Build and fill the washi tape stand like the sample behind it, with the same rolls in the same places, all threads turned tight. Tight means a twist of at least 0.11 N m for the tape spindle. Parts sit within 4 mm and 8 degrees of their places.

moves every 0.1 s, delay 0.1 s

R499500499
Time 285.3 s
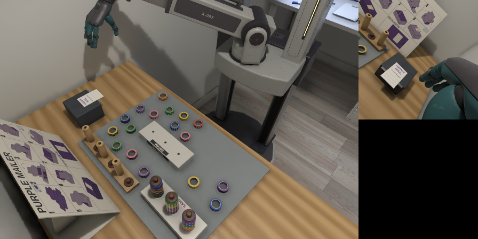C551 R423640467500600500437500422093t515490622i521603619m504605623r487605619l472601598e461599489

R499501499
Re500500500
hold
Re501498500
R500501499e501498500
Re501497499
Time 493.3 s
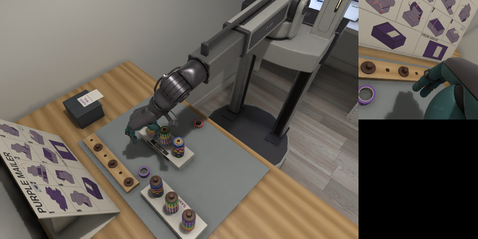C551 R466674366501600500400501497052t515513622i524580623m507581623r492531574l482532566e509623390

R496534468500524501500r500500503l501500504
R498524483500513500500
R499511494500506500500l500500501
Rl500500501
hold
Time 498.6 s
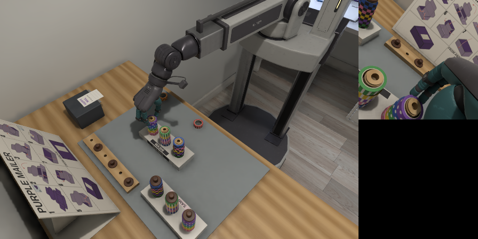C551 R470674392500600500428500430032t515521622i524569623m506567623r492528564l483531557e507624429

R499500500500501500500t500503500i500498500m500499500l501500500
R499500500500502500500t500499500i500501500m500501500r501500500l501500500
R499500499500503500500t500499500r499500500l501500500
R500499499500503500500t500499500i500501500m500501500r499500500l500500501
R500497500500503500500t500499500i500501500m500501500l499500500
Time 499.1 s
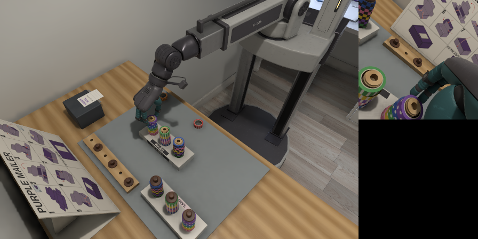C551 R470674392500600500426500432035t514520622i524570623m507569623r492528564l483531556e507623428

R497494499500502500500t500497500i500503500m500503500
R487486496r500500499
R474481492t501499500i500504500m500505500r500500503l500501504
R456488486t501501500r500501506l501500508
R442500482t501503500l500501510
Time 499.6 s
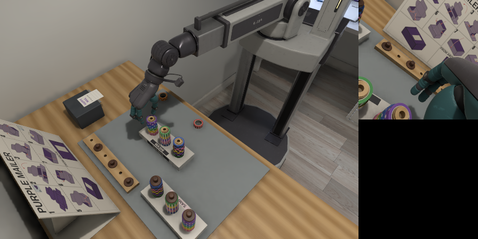C551 R465669391500600500424500434041t514517622i524573623m507572623r492528565l482531557e503619426

R435511480500499500500i499500500r500502509l500500505
R436518480l500500505
R438525481r500502504l501500505
R443528482500499501500r500501503l500501505
R456528486l500501502
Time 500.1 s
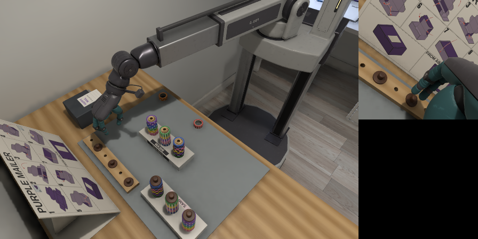C551 R434674381501600501425501434040t515520622i523575623m507575623r492531576l482531567e472624416

R470524491l500501502
R486515496
hold
R500501500
R500500500
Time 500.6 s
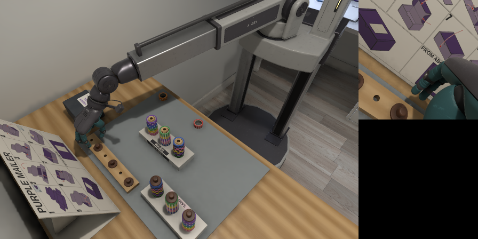C551 R420684377500600501426501433040t515520622i523575623m507575623r492531579l482532570e459632411

R500501500t500502500i500496500m500497500
R500504500t500505500i500493500m500494500
R500507499499500500500t500505500i500493500
R500509499t500505500i500493500m500494500
R500510500t500504500i500493500m500494500
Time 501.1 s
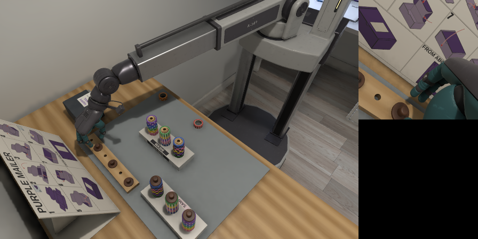C551 R420685377500600500426500433030t515524622i523569623m507570623r492531579l482532570e459634411

R501511500t500504500i500493499m500494500
R501510500t500504500i500494499m500494500
R500508500t500505500i500495499m500494500
R499506500t500505500m500494500
R499505499t500505500i500496499m500494500
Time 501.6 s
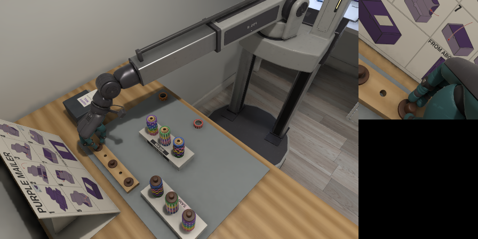C551 R420691377500600500426500433015t515530622i523559622m507561623r492531579l482532570e459638412

R500504499t500505500i500501500m500499499
R501504500t500505500
Rt500503499i500499500m500496499
Rt500507497i499494499m499492498r500500497l500500499
Rt501512495i498490497m499489496r500499496l501499496
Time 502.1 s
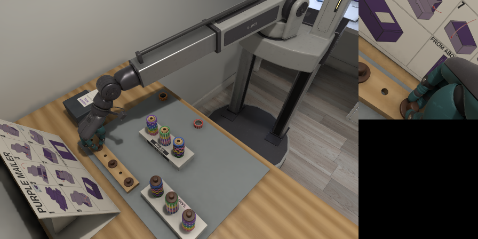C551 R420692377500600500426500433009t516535623i524559622m507559623r492531579l482532570e459640411

Rt501513494m499489495r500499496l502499496
Rr500499496l502499496
Rt501513495r500499496l502500496
Rr500499496l501499496
R501498500r500499496l501499496
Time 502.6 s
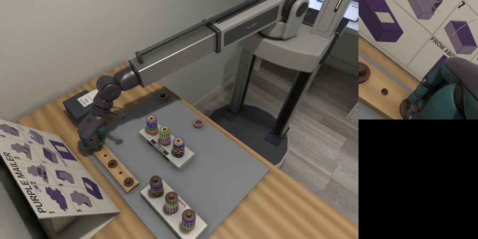C551 R420692377500600500426500433007t515535621i523557622m506557623r492530573l484531564e459640411

R502487501r500499496l500499496
R506473502
R520463507m499492497r500499496
R536460511500501500500r500499496l500501499
R547464515500502500500
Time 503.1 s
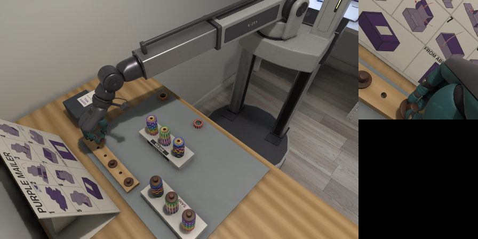C551 R426681378500600500426500433007t515535622i523557622m506556623r492528568l484530559e463632413

R552470517500502500500m500492496r500500496l500501499
R554474517500502500500
R555478517500502499500
R555480517500502499500
R553483517
